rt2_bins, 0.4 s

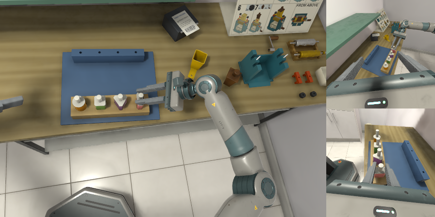R 637 -80 965, -12 78 -61, 99 15 0, 33. L 492 229 1219, 64 -57 -51, -65 -76 4, 128. Base. Camera 318 -108 1773, 34 -7 -94, 22 -96 16

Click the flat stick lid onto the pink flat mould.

0 110 108 182 128 128 128 76 128 128 128 128 128 128 0 128 128 128
